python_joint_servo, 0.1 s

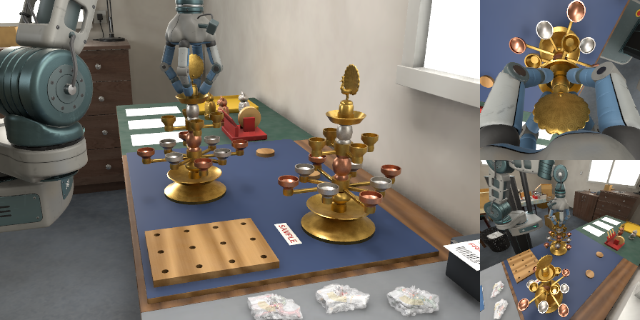R joints 49 -95 18 87 -1 75 -106, 446 164 271, -1 0 -100, -89 45 1, 35, tips 0 -27 158, 27 0 157, 0 27 157, -27 0 158. Torso joints 585. Base. Camera 270 -872 460, 25 91 -33, 96 -27 0
arm.servo_j([0.860, -1.661, 0.322, 1.518, -0.019, 1.307, -1.855])
arm.gripper.move(0.035)
arm.move_thumb(0.000, -0.027, 0.158)
arm.move_index(0.027, 0.000, 0.157)
arm.move_middle(0.000, 0.027, 0.157)
arm.move_ring(-0.027, 0.000, 0.158)
torso.move(0.585)
base.move(0.000, 0.000, 0.000)

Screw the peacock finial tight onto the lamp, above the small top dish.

arm.servo_j([0.842, -1.652, 0.301, 1.548, 0.002, 1.292, -2.380])
arm.gripper.move(0.034)
arm.move_index(0.026, 0.000, 0.157)
arm.move_middle(0.000, 0.026, 0.157)
arm.move_ring(-0.027, 0.000, 0.157)
